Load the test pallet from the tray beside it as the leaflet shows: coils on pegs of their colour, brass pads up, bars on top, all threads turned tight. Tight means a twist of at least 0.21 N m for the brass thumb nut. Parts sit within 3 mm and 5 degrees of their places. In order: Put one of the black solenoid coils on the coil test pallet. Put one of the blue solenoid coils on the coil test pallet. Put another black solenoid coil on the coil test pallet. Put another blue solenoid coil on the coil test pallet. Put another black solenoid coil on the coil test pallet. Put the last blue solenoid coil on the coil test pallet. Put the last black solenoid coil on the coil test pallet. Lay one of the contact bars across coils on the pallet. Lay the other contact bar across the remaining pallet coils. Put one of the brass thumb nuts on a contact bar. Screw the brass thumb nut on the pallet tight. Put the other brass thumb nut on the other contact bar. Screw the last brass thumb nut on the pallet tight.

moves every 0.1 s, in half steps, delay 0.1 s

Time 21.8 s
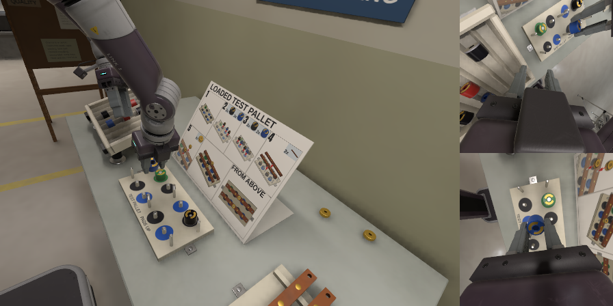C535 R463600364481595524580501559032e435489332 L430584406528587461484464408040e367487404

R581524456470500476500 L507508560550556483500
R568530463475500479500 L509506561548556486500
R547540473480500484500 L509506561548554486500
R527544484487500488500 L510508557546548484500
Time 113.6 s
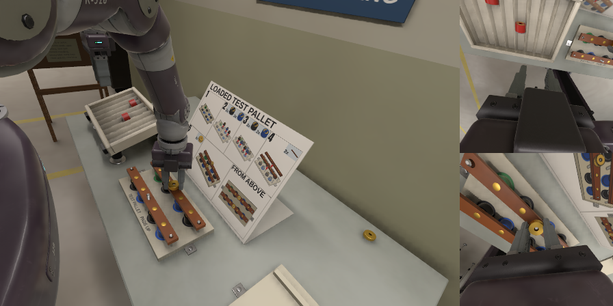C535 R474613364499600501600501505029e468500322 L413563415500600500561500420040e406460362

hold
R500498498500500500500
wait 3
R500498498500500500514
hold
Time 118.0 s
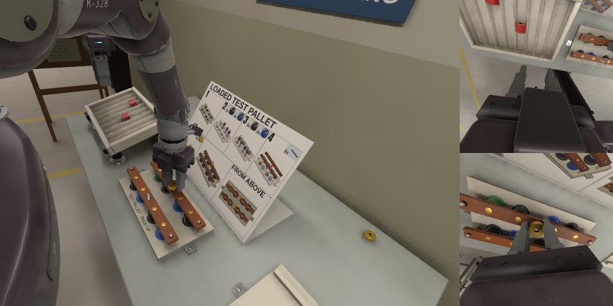C535 R475613364500600499591500459029e468501322 L412563415500600500561500420040e406460362

R503498495500596498500
R501498496500614498500
R502498498500618498500
R500498498500618498500
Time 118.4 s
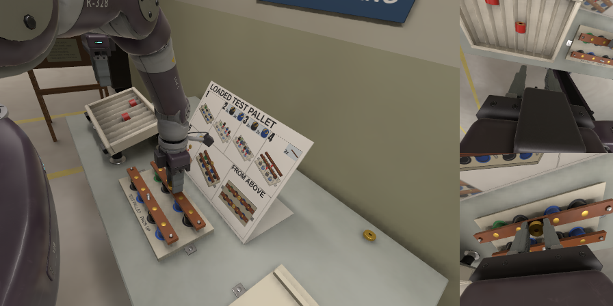C535 R475613364500600500543500410029e468501322 L413563415500600500561500420040e406460362

R500498498500616498500
R500498500500616498500
R500498500500616498500
R500498502502616500500
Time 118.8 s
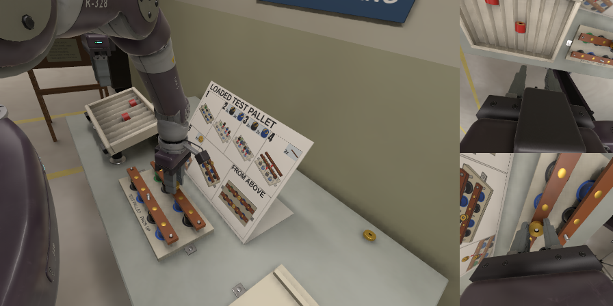C535 R475613363500600499456499410029e468501322 L413563415500600500561500420040e406460362

R501500504502616500500
R501500504502618498500
R501500504502620498500
R503500505502618498500
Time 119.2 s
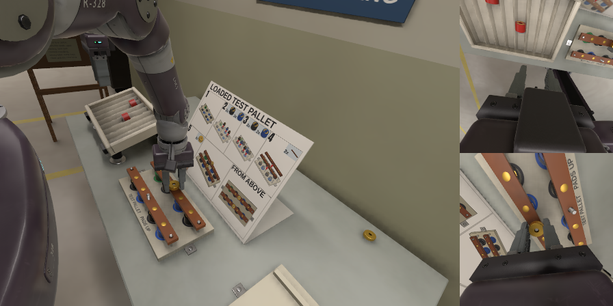C535 R475613363500600499406500467029e468501322 L412563414500600500561500420040e406460362

R503500505502616498500
R505500505502616498500
R505500503503616497500
R505500503503618497500
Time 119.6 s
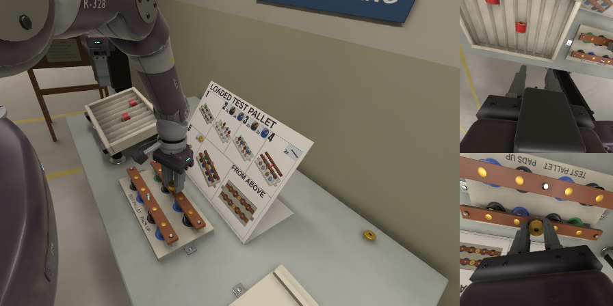C535 R474613363500600498415501553029e468501322 L412563415500600500561500420040e406460362

R505500503502616498500
R506500501502616498500
R506500501502618498500
R506500501502618498500
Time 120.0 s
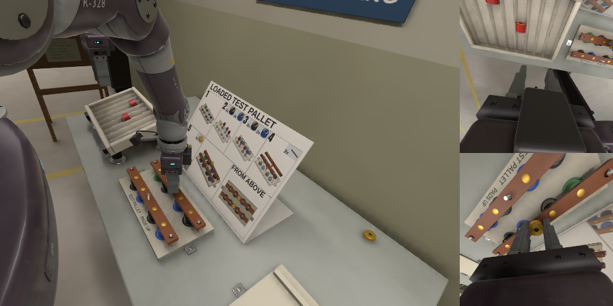C535 R474613364500600499488501599029e468501322 L412563415500600500561500420040e406460362

R506500501500618498500
R506500501500618498500
R506500501501618496500
R506500499501616496500
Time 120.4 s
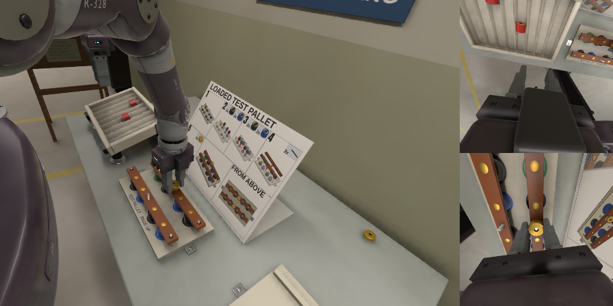C535 R474613364499600499570501571029e468501322 L412563415500600500561500420040e406460362

R506500499500608498500
R504500499500568498500
hold
hold
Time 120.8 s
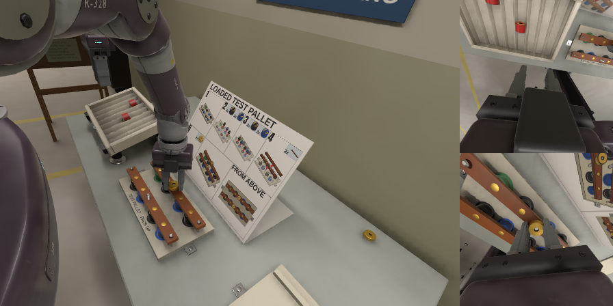C535 R474614364499600499600501505029e468501322 L412563415500600500561500420040e406460362

hold
R500498498500500500500
hold
hold
hold
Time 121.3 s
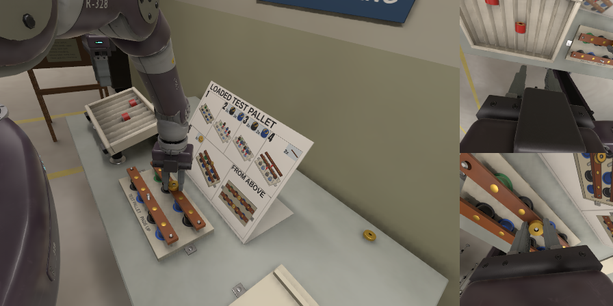C535 R474614364499600499600501503029e468501322 L413563415500600500561500420040e406460362

R500498498500500500500
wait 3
R500498498500500500514
hold
R499498496
hold
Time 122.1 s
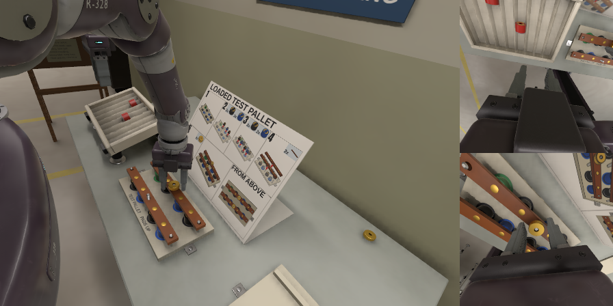C535 R474613364499600499600501503043e468501322 L413563415500600500561500420040e406460362

R499498496502488500500
R503500497502444500500
R506500499500402500500
R504498499500386500500
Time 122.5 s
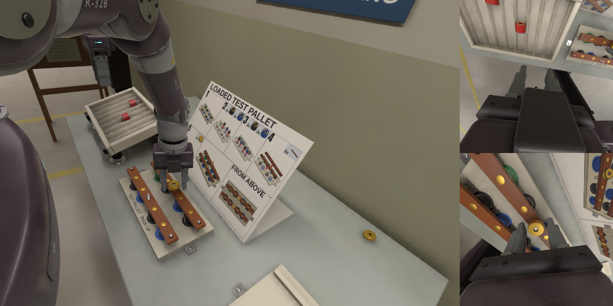C535 R475614364500600499595500532043e468501321 L413563415500600500561500420040e406460362

R500498498500382500500
R500498498500382502500
R500498498500384502500
R500498498500382502500
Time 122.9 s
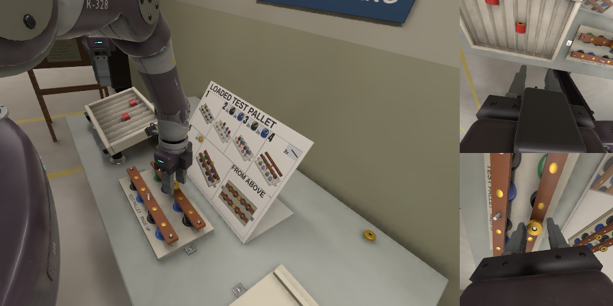C535 R475614364500600499535501594043e468501322 L413563415500600500561500420040e406460362

R500498498500382500500
R502496498500382500500
R499496496500380502500
R499498496500382502500
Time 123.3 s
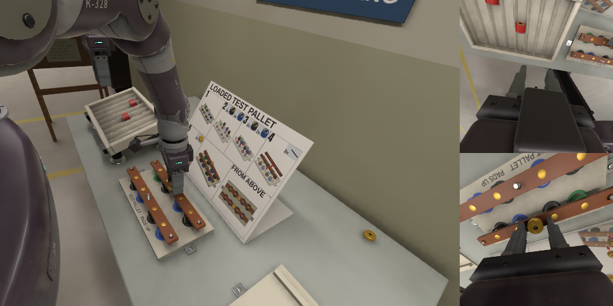C535 R475613364501600500458501591043e468501322 L413563415500600500561500420040e406460362

R500498498500382500500
R502498498500384500500
R500498498500382500500
R500498498500384500500
